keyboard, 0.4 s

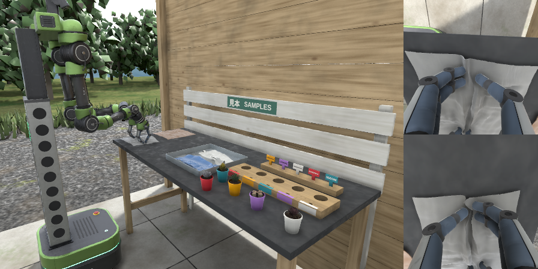R -414 502 1775, 0 100 0, -84 0 -55, 8, tips 0 -13 145, 12 11 146, -12 13 146. L -512 503 1928, -1 100 -1, 83 1 55, 16, tips 0 17 144, 12 -18 146, -12 -16 146. Base. Camera 1320, 0 25 97, 100 1 0

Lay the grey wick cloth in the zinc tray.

R> d1 f1 L> f3 z3 index 0 -1 1
